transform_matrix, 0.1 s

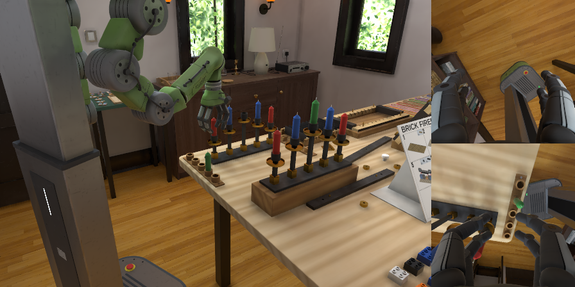R 386 -203 187, 1 0 -100, -98 21 -1, 43, tips 19 -29 146, 18 30 147, -18 29 146, -18 -29 147. L 129 465 99, 0 0 -100, 70 -71 0, 126, tips 18 74 147, 18 -74 147, -18 -74 147, -18 74 147. Base. Camera -508 -865 599, 74 54 -40, 59 -81 -2
right matrix: -0.206 -0.978 0.006 0.386 -0.978 0.206 0.005 -0.203 -0.006 -0.005 -1.000 0.187; gripper: 0.043; thumb: 0.019 -0.029 0.146; index: 0.018 0.030 0.147; middle: -0.018 0.029 0.146; ring: -0.018 -0.029 0.147
left matrix: 0.714 0.700 -0.002 0.129 0.700 -0.714 -0.001 0.465 -0.002 -0.001 -1.000 0.099; gripper: 0.126; thumb: 0.018 0.074 0.147; index: 0.018 -0.074 0.147; middle: -0.018 -0.074 0.147; ring: -0.018 0.074 0.147
base: 0.000 0.000 0.000

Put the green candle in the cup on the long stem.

right matrix: -0.172 -0.985 0.006 0.351 -0.985 0.172 0.004 -0.197 -0.005 -0.005 -1.000 0.158; gripper: 0.042
left matrix: 0.714 0.700 -0.001 0.128 0.700 -0.714 0.000 0.464 -0.001 -0.001 -1.000 0.099
